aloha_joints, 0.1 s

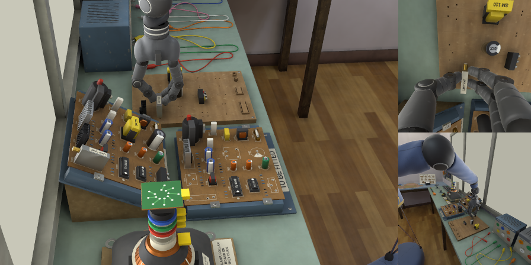R joints 106 20 -121 83 -66 17 -43, 882 -110 823, 0 0 -100, -96 -27 0, 9, tips 0 -16 176, 15 16 178, -15 15 178. Torso joints 603. Base. Camera 624 946 1591, 11 -76 -64, -99 -16 3
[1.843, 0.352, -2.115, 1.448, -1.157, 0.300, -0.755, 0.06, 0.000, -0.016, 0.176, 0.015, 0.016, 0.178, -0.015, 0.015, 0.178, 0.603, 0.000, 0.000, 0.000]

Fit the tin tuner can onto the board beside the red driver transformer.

[1.885, 0.353, -2.115, 1.458, -1.175, 0.335, -0.815, 0.00, 0.000, -0.005, 0.172, 0.015, 0.009, 0.175, -0.015, 0.006, 0.174, 0.604, 0.000, 0.000, 0.000]
